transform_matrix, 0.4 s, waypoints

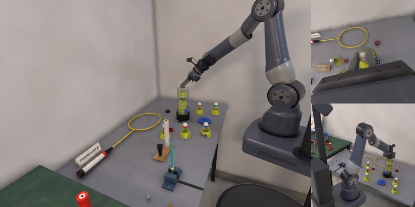R 581 30 232, 61 33 -72, 47 -88 0, 24. Base. Camera -30 882 526, 66 -66 -36, -72 -69 -6
matrix: 0.633 0.473 0.613 0.581 0.340 -0.881 0.329 0.030 0.695 0.000 -0.719 0.232; gripper: 0.024
base: 0.000 0.000 0.000

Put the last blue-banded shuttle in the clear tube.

matrix: 0.634 0.468 0.616 0.581 0.335 -0.884 0.327 0.030 0.697 -0.001 -0.717 0.226; gripper: 0.034
